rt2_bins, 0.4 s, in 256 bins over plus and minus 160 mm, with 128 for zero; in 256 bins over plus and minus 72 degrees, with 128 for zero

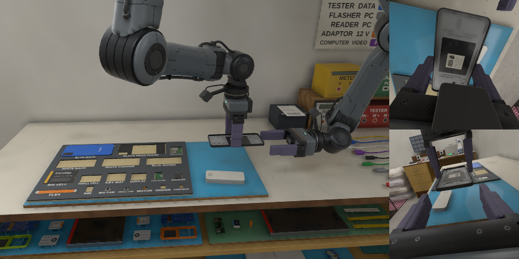R 125 -105 98, 37 93 0, 93 -37 0, 87. L 168 -4 120, 0 -1 -100, -93 37 0, 73. Base. Camera -499 472 499, 81 -42 -40, -46 -89 1

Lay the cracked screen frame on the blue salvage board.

0 128 128 128 128 128 128 18 172 124 93 128 128 133 73 128 128 128
